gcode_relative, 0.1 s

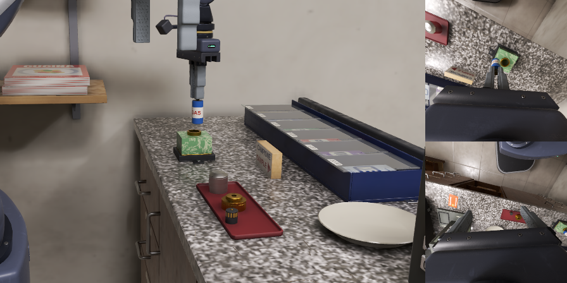R 306 -267 309, 0 0 -100, 0 100 0, 110. L 610 170 156, 0 0 -100, 0 100 0, 7. Camera 10 -859 348, 51 82 -25, 85 -52 3

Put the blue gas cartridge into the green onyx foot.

T1 G91 G1 X0.1 Y0.3 Z0.1
T2 G91 G1 X2.2 Y8.2 Z-2.5 A0.0 B0.0 C0.0 S0.0
